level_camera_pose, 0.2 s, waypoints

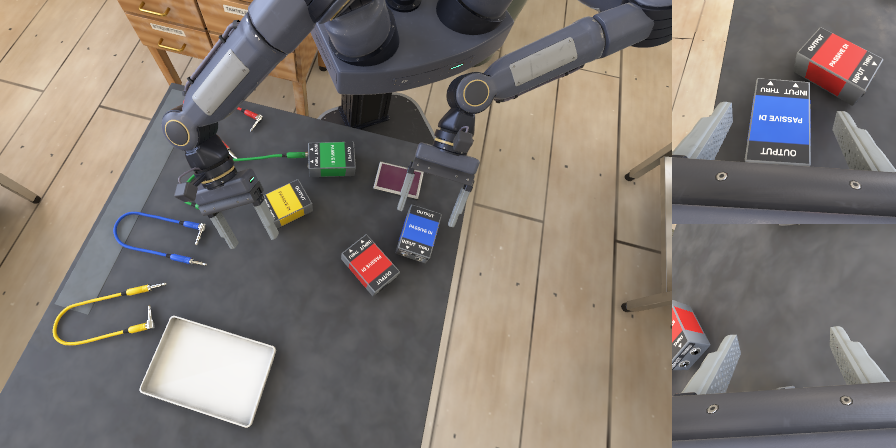R -152 691 237, 36 70 -62, -91 40 -8, 80. L 182 684 285, -26 60 -75, -94 1 33, 90. Camera 766, 1 93 35, 100 -1 0
R462673309536570438409540492080 L545671321474560425406501533090

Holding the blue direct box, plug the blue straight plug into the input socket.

R451673307543565437410536475080 L545671321474560424406501533090
